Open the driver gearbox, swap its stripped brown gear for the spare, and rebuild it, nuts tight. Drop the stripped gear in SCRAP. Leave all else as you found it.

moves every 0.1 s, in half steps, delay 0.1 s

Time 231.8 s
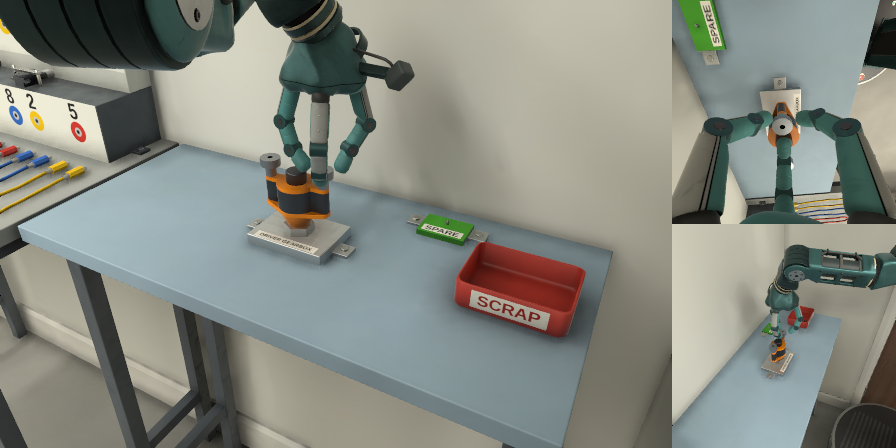C531 R497567400496600497415495447033t500475652i522512652m478512652e474507328

R502508500502436498500
R502504500500460498500
R500502500500480500500
hold
hold
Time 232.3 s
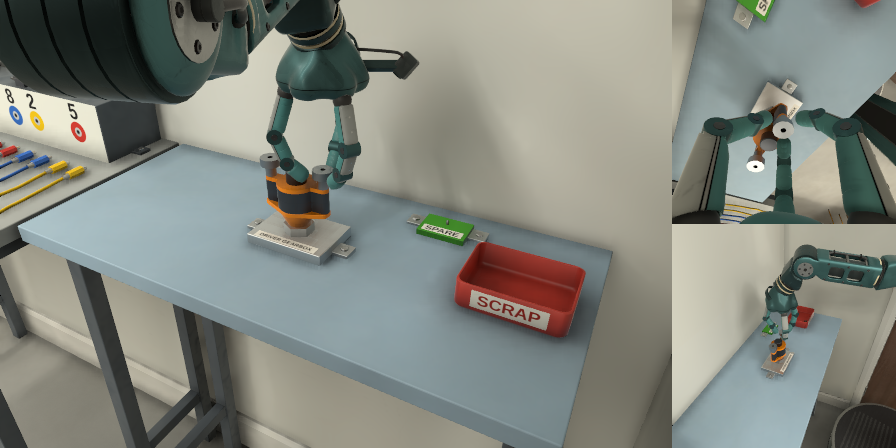C531 R498568400498600496453496412033t500475652i522512652m478512652e475509323

Rt500502500i498499500m502499500
R500500498500502500500t500504500i496498500m503498500
Rt500504500
R500500500500504500500t500504500i496498500m504498500
R500500500500506500500t500504500i496498500m504498500
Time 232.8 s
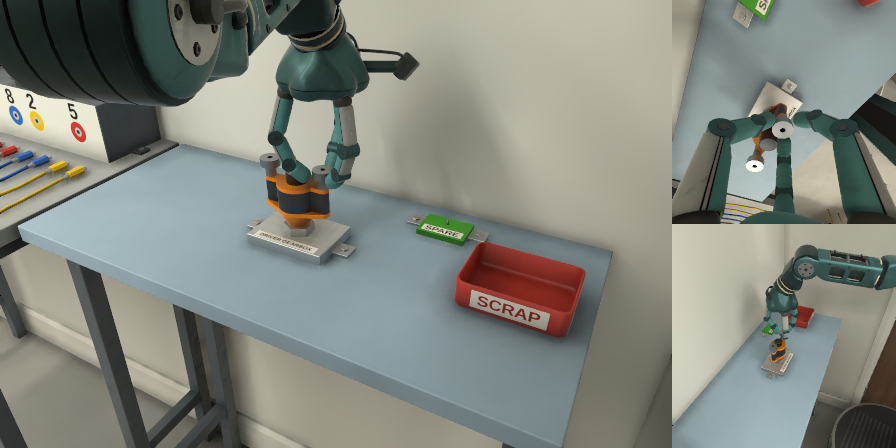C531 R498568400498600496453496412026t500479652i518511652m481511652e475509323

R500500500500510500500t500499500i496498500
R500500500500528500500t500499500i496498500m499500500
R500500500498550500500t500505498i495497498m505497498
R500500500498580500500t500514494i487492492m515491492
R500500500500602500500t500522490i479488486m524486485
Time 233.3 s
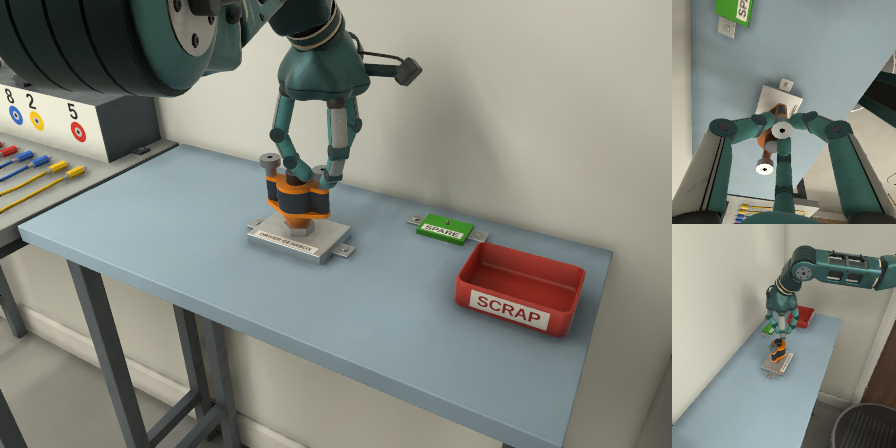C531 R498568400497600496431495428021t500480652i515508652m483510652e474509324

R500500500500614500500t500523489i477486484m526485483
R500498500500616500500m525485483
R500498500500616500500i478487485
R500498500500616500500t500521489m524485484
R502498498498618500500m524485484
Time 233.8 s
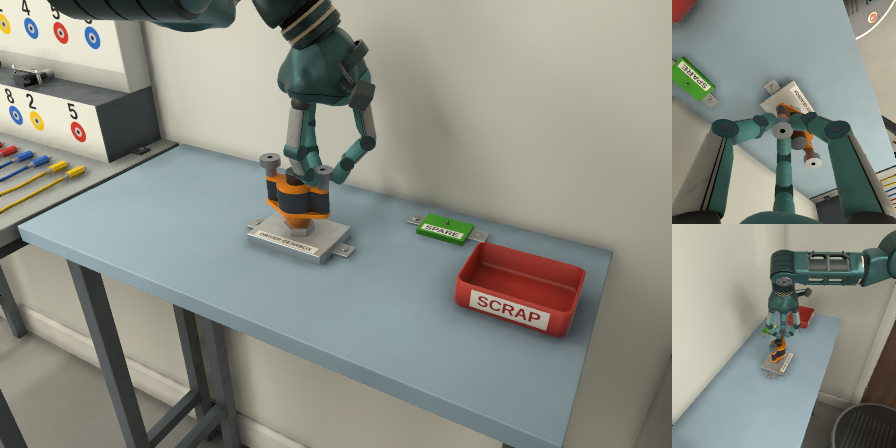C531 R497569400496600502403495522018t500481652i513508651m484509652e474502337

R502498498498616502500
R502498498498616502500t500522488m524484483
R502498498500616502500m524484483
R502498496500616500500m524484484
R500498496500618502500m524484484
